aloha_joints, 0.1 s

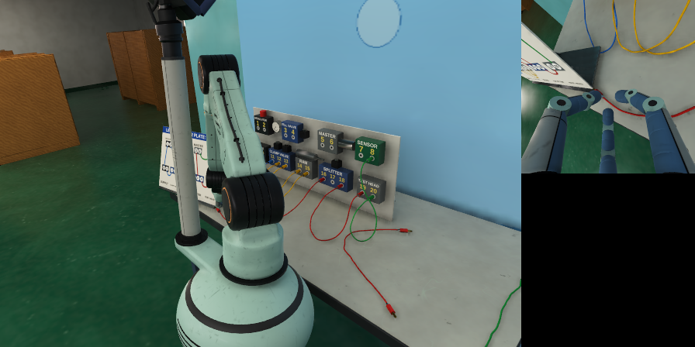R joints -68 42 129 22 -41 151, 233 484 98, 44 57 -69, -13 -73 -68, 25, tips 0 -20 146, 18 10 147, -17 10 146. Torso joints 318. Base. Camera -413 -542 738, 57 71 -41, 76 -65 -7
[-1.192, 0.736, 2.258, 0.391, -0.713, 2.636, 0.17, 0.000, -0.020, 0.146, 0.018, 0.010, 0.147, -0.017, 0.010, 0.146, 0.318, 0.000, 0.000, 0.000]

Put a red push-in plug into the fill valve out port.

[-1.203, 0.808, 2.209, 0.248, -0.726, 2.705, 0.17, 0.000, -0.020, 0.146, 0.018, 0.010, 0.147, -0.017, 0.010, 0.146, 0.318, 0.000, 0.000, 0.000]
